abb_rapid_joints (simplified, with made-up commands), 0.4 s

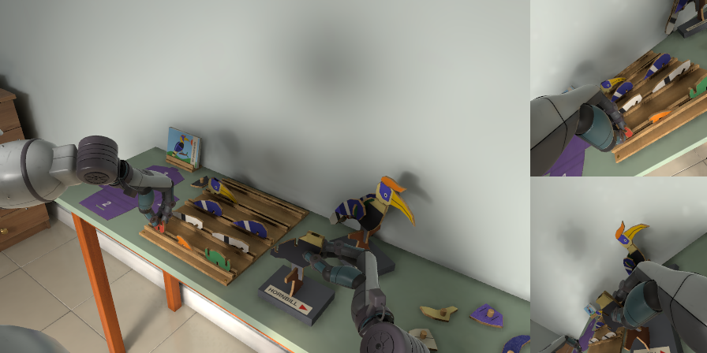R joints 40 31 -4 116 85 -43 44, 695 -129 139, 5 99 -9, 100 -5 1, 1, tips 22 45 153, 35 65 155, 9 67 154. L joints 67 66 -39 128 41 -77 50, 658 311 55, 4 6 -100, -100 1 -4, 0, tips 22 -47 153, 33 -68 154, 10 -67 155. Torso joints 348. Base. Camera 115 -422 697, 70 51 -51, 59 -80 1
T_ROB_R: MoveAbsJ [40.5,30.7,-4.2,116.2,84.6,-43.3,44.3], v10, fine, tool0;
T_ROB_R: g_MoveTo 0.7;
T_ROB_R: Set_thumb [21.8,44.7,153.1];
T_ROB_R: Set_index [34.8,64.9,155.2];
T_ROB_R: Set_middle [8.5,66.6,153.5];
T_ROB_L: MoveAbsJ [67.2,65.8,-38.7,128.3,40.8,-77.4,50.4], v10, fine, tool0;
T_ROB_L: g_MoveTo 0.0;
T_ROB_L: Set_thumb [21.7,-46.8,152.9];
T_ROB_L: Set_index [33.4,-67.5,154.4];
T_ROB_L: Set_middle [10.0,-66.8,154.8];
Set_torso [348.0];
Set_base [0.0,0.0,0.0];

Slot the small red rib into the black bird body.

T_ROB_R: MoveAbsJ [40.5,30.7,-4.2,116.2,84.7,-43.3,44.2], v10, fine, tool0;
T_ROB_R: g_MoveTo 0.0;
T_ROB_R: Set_thumb [23.7,62.0,147.1];
T_ROB_R: Set_index [31.8,55.1,151.2];
T_ROB_R: Set_middle [8.3,60.8,150.6];
T_ROB_L: MoveAbsJ [70.2,65.8,-36.9,129.1,44.4,-80.8,49.3], v100, fine, tool0;
T_ROB_L: Set_thumb [23.3,-64.0,146.6];
T_ROB_L: Set_index [32.5,-60.3,151.7];
T_ROB_L: Set_middle [8.4,-57.0,149.9];
Set_base [-0.1,0.0,0.0];
